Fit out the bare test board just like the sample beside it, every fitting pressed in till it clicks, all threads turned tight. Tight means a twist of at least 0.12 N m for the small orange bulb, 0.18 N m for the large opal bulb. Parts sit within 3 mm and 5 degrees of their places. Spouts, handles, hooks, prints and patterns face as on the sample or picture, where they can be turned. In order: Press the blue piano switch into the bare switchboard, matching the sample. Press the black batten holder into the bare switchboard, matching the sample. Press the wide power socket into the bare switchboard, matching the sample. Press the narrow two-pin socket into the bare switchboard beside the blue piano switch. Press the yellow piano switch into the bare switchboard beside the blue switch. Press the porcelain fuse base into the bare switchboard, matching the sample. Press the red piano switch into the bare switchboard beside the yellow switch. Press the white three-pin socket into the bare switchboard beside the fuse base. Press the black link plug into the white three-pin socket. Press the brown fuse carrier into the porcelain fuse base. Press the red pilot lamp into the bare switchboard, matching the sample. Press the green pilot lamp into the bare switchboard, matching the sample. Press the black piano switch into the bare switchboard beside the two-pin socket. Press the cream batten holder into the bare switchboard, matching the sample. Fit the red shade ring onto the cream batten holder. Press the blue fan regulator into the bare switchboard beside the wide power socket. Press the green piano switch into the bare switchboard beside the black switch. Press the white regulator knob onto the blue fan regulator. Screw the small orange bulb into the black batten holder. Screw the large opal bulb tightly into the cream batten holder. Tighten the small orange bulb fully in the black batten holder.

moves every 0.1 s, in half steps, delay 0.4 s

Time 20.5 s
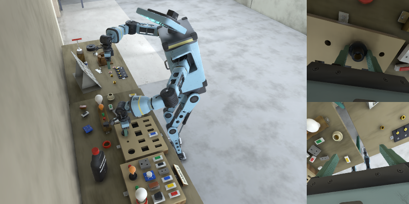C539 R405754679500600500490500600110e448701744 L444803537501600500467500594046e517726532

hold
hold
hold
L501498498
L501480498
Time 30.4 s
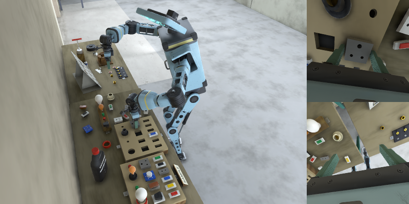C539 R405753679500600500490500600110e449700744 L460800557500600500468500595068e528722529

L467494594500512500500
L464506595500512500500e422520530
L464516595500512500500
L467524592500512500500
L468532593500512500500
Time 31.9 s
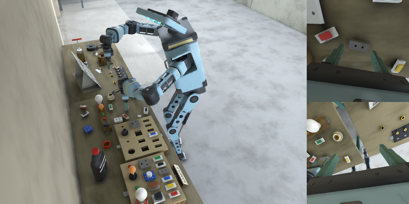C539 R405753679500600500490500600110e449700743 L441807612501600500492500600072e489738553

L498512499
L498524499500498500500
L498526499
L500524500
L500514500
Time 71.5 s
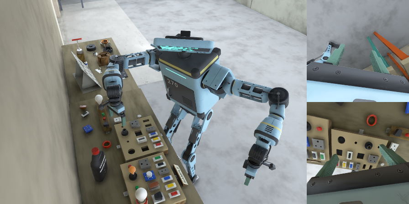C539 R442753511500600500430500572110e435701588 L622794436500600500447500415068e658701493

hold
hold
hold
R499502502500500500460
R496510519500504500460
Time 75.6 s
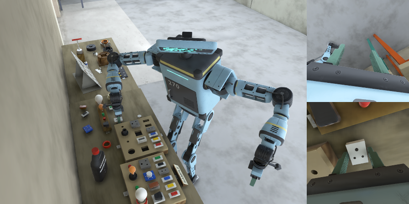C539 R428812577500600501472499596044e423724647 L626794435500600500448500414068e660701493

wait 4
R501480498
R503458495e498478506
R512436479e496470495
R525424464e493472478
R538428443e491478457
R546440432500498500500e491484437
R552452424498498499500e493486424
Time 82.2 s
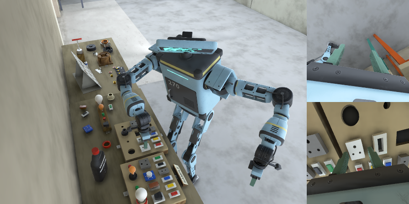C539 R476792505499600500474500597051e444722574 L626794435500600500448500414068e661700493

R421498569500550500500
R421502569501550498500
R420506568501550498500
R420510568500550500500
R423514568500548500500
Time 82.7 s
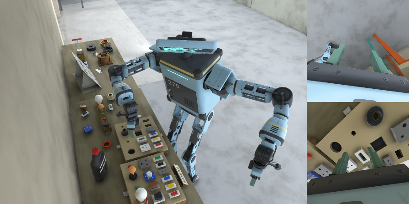C539 R454786524500600500522500598051e430718594 L626794435500600500448500414068e660700493

R423516568500550500500e482498573
R424518566500550500500e486498568
R422520565500548500500
R423526568501548498500
R424526566500548500500
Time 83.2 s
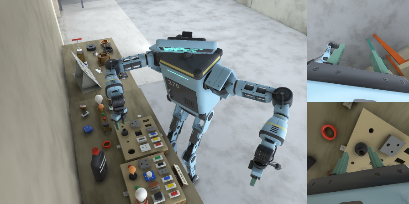C539 R433789542500600499564500577051e423719615 L626794435500600500448500414068e661700493

R429532562502544501500
R437534554500538500500
R453536538500528500500
R473530520500516500500
R489520509502508501500
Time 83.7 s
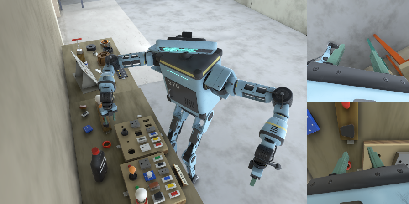C539 R415796558501600500589500546051e421721632 L626794435500600500448500414068e660701493

hold
hold
hold
R500506497500504500500
R499512494500510500500
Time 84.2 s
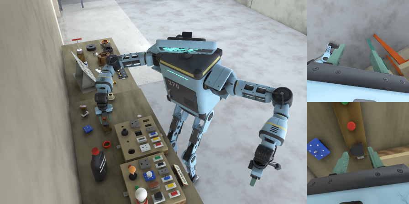C539 R408802563501600500595500532051e422724636 L626794435500600500448500414068e660701493

R499522494500510500500
R500528497
R500526500
R500520500
R500512500
Re500494497
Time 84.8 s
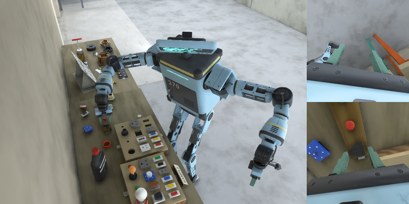C539 R408806562501600500596500527051e422726634 L626794435500600500448500414068e660701493

hold
R498498499500500500460
R500502500500500500460
R500500500500500500460
R500500500500500500460
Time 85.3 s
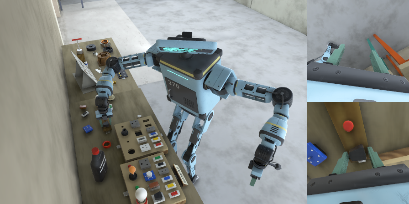C539 R408809562500600500596500527051e422726633 L626794435500600500448500414068e661700493

R500500500
hold
hold
R500480500
R504458498
R516434484
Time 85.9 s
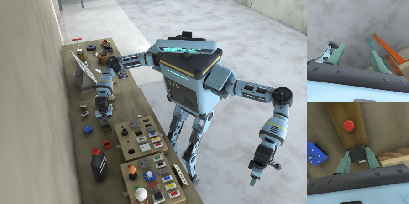C539 R408809562500600500596500527039e422726633 L626794435500600500448500414068e660701493

R532422472
R551426455
R567444444
R574458437498498499500
R576468434e504486439
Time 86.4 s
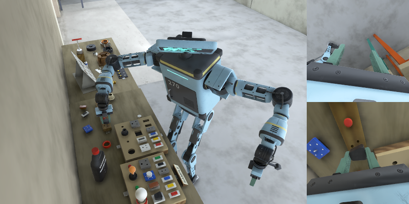C539 R411797559500600500596500527039e422721633 L626794435500600500448500414068e661700493

R576476434501498498500e507486431
R580480432
R580486432500498500500
R580488432
R580494432498498499500
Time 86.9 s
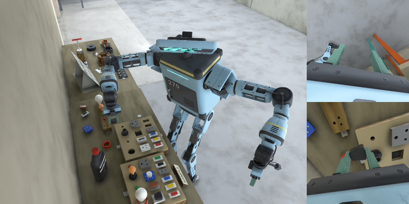C539 R430785543501600500596500528039e422717619 L626794435500600500448500414068e661700493

R581500430
R580504432500498500500
R579508433500496500500
R580514432e550506420
R577520432
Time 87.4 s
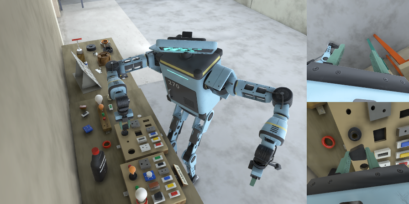C539 R452783525501600500596499530039e428718598 L626794435500600500448500414068e660700493

R570524439
R563530446498498499500
R544530462
R523528482
R509518494
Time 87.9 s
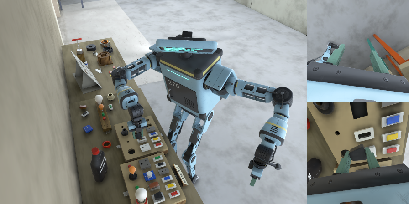C539 R475788506501600500595499531039e442721577 L626794435500600500448500414068e661700493

hold
hold
hold
R497508500
R497516500
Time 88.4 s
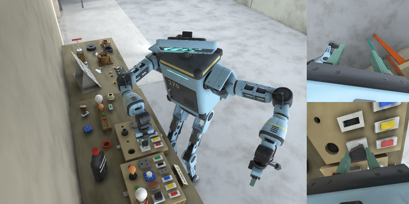C539 R479793502502600500595499532039e448725571 L626794435500600500448500414068e661700493

R497520500
R500520500
R499524502500498503500
R499524502
R497522500
R497526500
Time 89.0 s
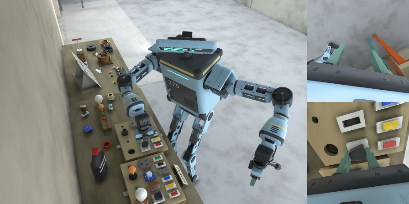C539 R479797502502600499595498532039e448727571 L626794435500600500448500414068e661700493

R499528502
hold
hold
R496512502
R496498502
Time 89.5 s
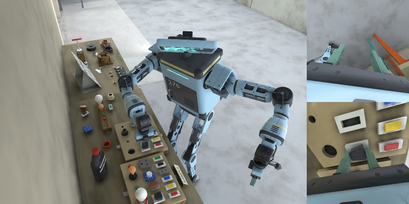C539 R479799501501600499594500533038e449728571 L626794436500600500448500414068e660700493

R496496502
hold
hold
hold
R500500500500500500500
hold
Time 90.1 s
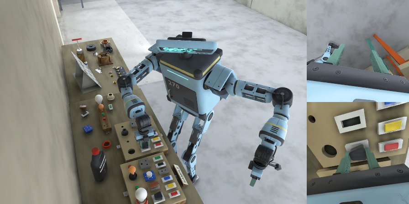C539 R479799501501600499594499533038e448728571 L626794435500600500448500414068e661701493

hold
hold
R499500502500500500510
R499500502500500500509
R500498500
R500482500501502498500
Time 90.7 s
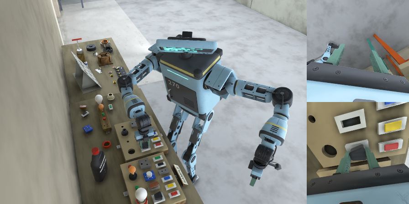C539 R479799501501600499594500533038e448727571 L626794435500600500448500414068e660700493

R496460502
R481440516502502501500
R463428535502504501500
R443436553500504500500
R428456567500506500517
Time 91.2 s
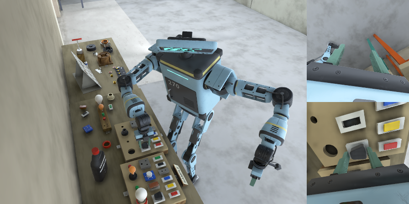C539 R479794502501600499595499533047e447725572 L626794435500600500448500414068e661700493

R422474575501506498500
R420480575501506498500
R421488574501506498500
R420490575502508501500
R418492577502506501500
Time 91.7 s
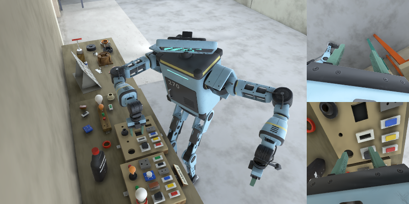C539 R463780516501600499596500528064e433717588 L626794435500600500448500414068e661700493

R418494577502506501500
R418498577500506500500e479490588
R420500575500506500500
R420504575501506498500
R420506575503508500500
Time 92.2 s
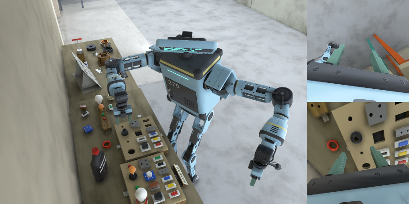C539 R442777537501600500597499523064e423715612 L626794435500600500448500414068e661700493

R418510577502508501500
R418512577500506500500
R420514575500506500500
R420514575502506501500
R420520575502506501500e509498550
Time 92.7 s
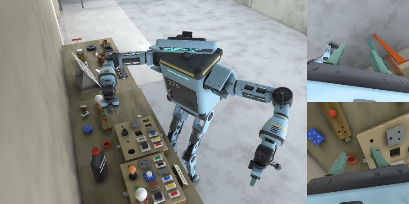C539 R420778557501600500599499516064e421715634 L626794435500600500448500414068e661700493

R420522575500506500500
R421522574500508500500
R422528575502508501500
R422528575502506501500
R422530575500506500500
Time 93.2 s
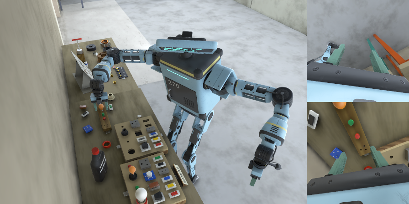C539 R398783578501600500599499511064e423715649 L626794435500600500448500414068e661700493

R422532572499506502500
R422536572500506503500
R425538572502506501500
R426540570500506500500
R429544565500506500500
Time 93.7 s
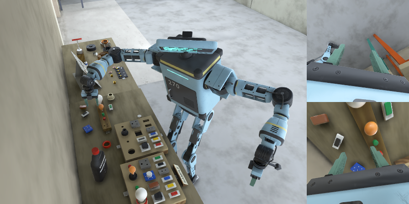C539 R375792599501600500600499504064e425718655 L626794435500600500448500414068e661700493

R437544558
R454542544502504501500
R473534525
R489522509
R496508502
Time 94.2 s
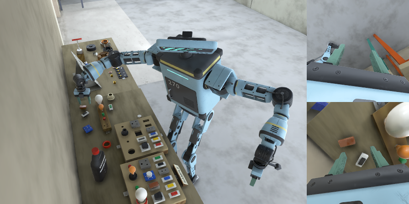C539 R357802616501600500600499499064e424725647 L626794435500600500448500414068e661700493

hold
hold
hold
hold
R501500498497514500471
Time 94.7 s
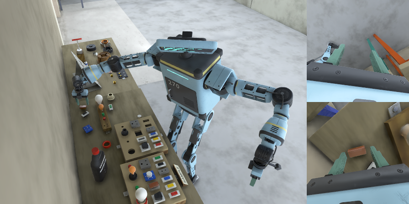C539 R354807619501600500600499498064e424729641 L626794435500600500448500414068e661700493

R500498497496530502500
R500496497493550503500
R500494497490564503500e499486526
R500494497490570503500
R498494496492572504500
R498492496493574507500
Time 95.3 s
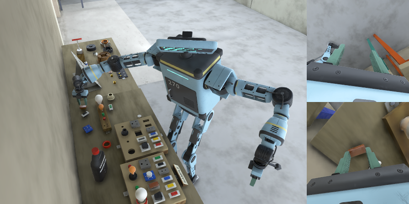C539 R354807618500600498597500477035e424728643 L626794435500600500448500414068e661700493

R498494496494574508500
R498494499494574508500
R498496499494574508500
R497498500496570509500
R497504498497562510500
